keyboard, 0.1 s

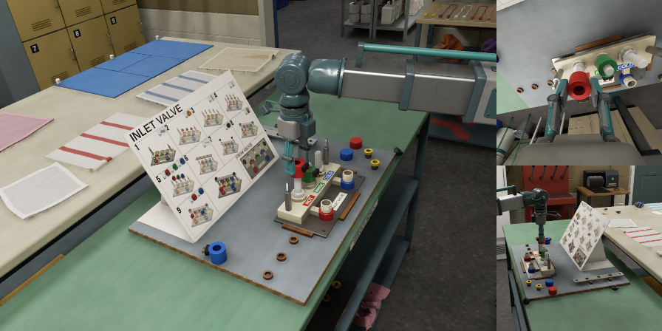R 65 559 856, 0 100 0, 70 0 71, 37. Camera 709, -5 54 84, 100 9 0

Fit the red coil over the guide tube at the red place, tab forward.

> f6 x5
